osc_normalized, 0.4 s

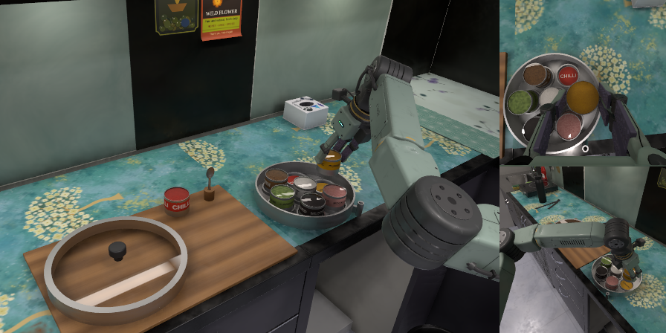R 797 -26 945, 42 -9 -90, -21 -98 0, 53. Camera 310 769 1440, 59 -63 -51, -70 -71 7

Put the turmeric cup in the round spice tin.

[0.001, 0.000, -0.089, 0.000, 0.000, 0.000, 0.22]
